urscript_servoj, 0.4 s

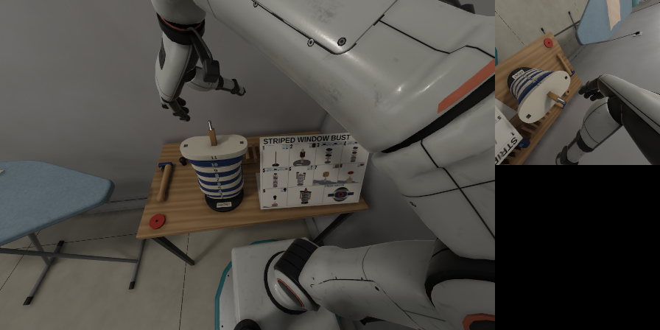R joints -37 -19 92 -34 89 -88, 439 193 414, 51 -43 -74, 15 90 -41, 136, tips 21 -22 172, 30 154 174, 6 155 175, -18 156 169, -40 153 142. Torso joints 305. Base. Camera 16 147 647, 64 -8 -76, -13 -99 0
servoj([-0.6439, -0.3268, 1.6136, -0.6021, 1.5523, -1.5436])
rq_move(0)
set_thumb([0.021, -0.022, 0.172])
set_index([0.030, 0.154, 0.174])
set_middle([0.006, 0.155, 0.175])
set_ring([-0.018, 0.156, 0.169])
set_little([-0.040, 0.153, 0.142])
set_torso([0.305])
set_base([0.000, 0.000, 0.0000])

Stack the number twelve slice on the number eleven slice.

servoj([-0.4145, -0.2059, 1.6194, -0.5006, 1.3573, -1.2424])
set_index([0.030, 0.155, 0.174])
set_middle([0.005, 0.155, 0.175])
set_ring([-0.018, 0.155, 0.170])
set_little([-0.040, 0.152, 0.142])
set_base([0.000, 0.000, -0.0001])
